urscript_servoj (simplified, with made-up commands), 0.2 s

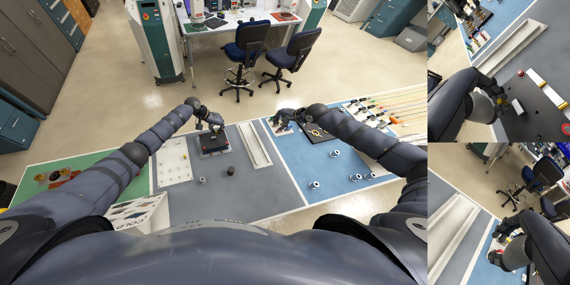R joints 46 61 -64 91 56 -42 21, 576 -337 152, 0 0 -100, 97 24 0, 25, tips 15 27 125, 24 67 126, 6 66 125, -10 40 66, -22 39 60. L joints 47 8 -52 57 69 -63 -55, 577 -16 97, 0 0 -100, -13 99 0, 4, tips 15 -37 124, 24 -56 125, 6 -56 125, -10 -41 59, -21 -40 54. Torso joints 889. Base. Head 0 59. Camera 118 -1 736, 52 0 -85, -1 -100 0
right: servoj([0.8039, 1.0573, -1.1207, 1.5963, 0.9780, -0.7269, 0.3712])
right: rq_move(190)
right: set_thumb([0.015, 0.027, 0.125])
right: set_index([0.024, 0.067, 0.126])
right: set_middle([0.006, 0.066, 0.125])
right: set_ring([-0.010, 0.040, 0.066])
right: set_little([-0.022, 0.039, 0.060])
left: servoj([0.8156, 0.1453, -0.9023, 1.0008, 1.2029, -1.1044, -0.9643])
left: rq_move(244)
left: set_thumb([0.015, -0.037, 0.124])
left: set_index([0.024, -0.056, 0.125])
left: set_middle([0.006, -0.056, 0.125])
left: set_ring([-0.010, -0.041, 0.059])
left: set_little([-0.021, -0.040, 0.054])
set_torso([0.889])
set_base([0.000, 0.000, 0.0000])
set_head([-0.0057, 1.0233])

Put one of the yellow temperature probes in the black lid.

right: rq_move(188)
right: set_ring([-0.010, 0.040, 0.065])
right: set_little([-0.021, 0.039, 0.060])
left: servoj([0.8136, 0.1407, -0.9014, 0.9863, 1.2041, -1.0972, -0.9770])
left: rq_move(255)
left: set_thumb([0.016, -0.042, 0.123])
left: set_index([0.023, -0.054, 0.125])
left: set_middle([0.006, -0.055, 0.125])
left: set_ring([-0.010, -0.041, 0.060])
set_base([0.000, 0.000, -0.0003])
